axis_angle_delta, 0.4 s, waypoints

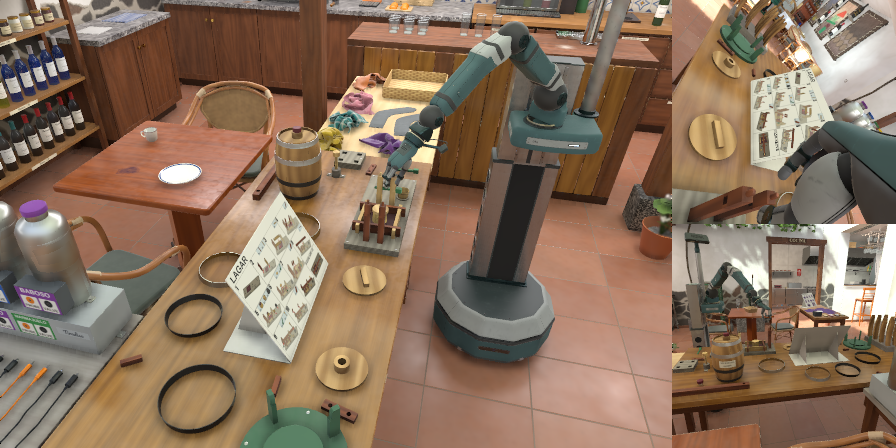R 527 -499 253, -2 -21 -98, 81 -57 11, 20, tips 15 22 124, 15 71 125, 7 43 74. Base. Camera 1903 -384 1049, -80 -17 -57, -22 98 0

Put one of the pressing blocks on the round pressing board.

position: 0.1 0.0 0.0; rotation: -0.14 0.99 0.01 0.1; gripper: 2.0; thumb: 0.0 0.0 0.0; index: 0.0 0.0 0.0; middle: 0.0 0.0 0.0
base: 12.0 -0.2 -1.9
